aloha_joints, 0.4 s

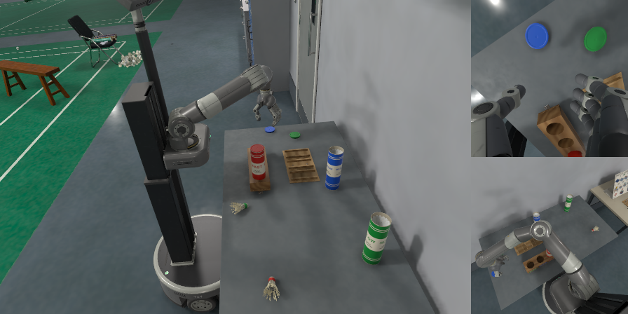R joints -6 64 63 90 139 -79 -41, 488 428 153, 2 -2 -100, 85 -53 3, 92, tips 0 -59 176, 30 56 178, 0 57 178, -30 56 178. Torso joints 777. Base. Camera 351 -1265 1133, -4 81 -59, 100 -2 -9
[-0.107, 1.121, 1.101, 1.577, 2.432, -1.378, -0.715, 0.61, 0.000, -0.059, 0.176, 0.030, 0.056, 0.178, 0.000, 0.057, 0.178, -0.030, 0.056, 0.178, 0.777, 0.000, 0.000, 0.000]

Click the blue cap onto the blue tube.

[-0.332, 1.299, 1.058, 1.237, 2.402, -1.432, -0.749, 0.60, 0.000, -0.059, 0.176, 0.030, 0.057, 0.178, 0.000, 0.057, 0.178, -0.030, 0.056, 0.178, 0.776, 0.000, 0.000, 0.000]
